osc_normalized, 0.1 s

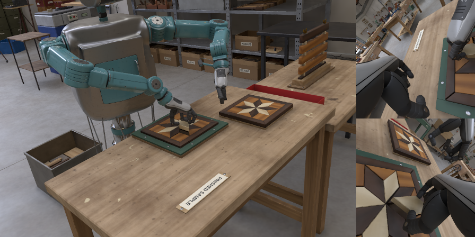R 422 150 54, 0 -1 -100, 46 89 0, 21, tips 17 23 106, 17 72 108, 6 45 63. L 470 310 131, 0 0 -100, -88 47 0, 30, tips 16 -16 107, 16 -78 107, 6 -44 74. Base. Camera 1538 -382 687, -82 37 -43, 46 88 -12

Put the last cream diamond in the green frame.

[0.000, 0.000, 0.000, 0.000, 0.000, 0.000, 0.89, 0.000, 0.000, 0.000, 0.000, 0.000, 0.000, 0.000, 0.000, 0.000, 0.000, 0.000, 0.000, 0.000, 0.000, 0.000, 0.37, 0.000, 0.000, 0.000, 0.000, 0.000, 0.000, 0.000, 0.000, 0.000, 0.000, 0.000, 0.000]
